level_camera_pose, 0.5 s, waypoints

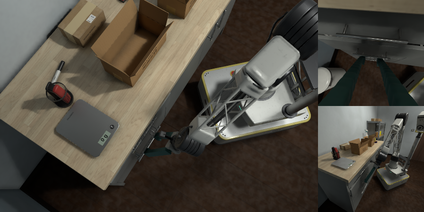R -25 1354 210, -36 93 12, 50 8 86, 66. Camera 1377, 0 96 30, 100 0 0
R494838303464593512550508586066

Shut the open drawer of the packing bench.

R491838304463592512550509586066
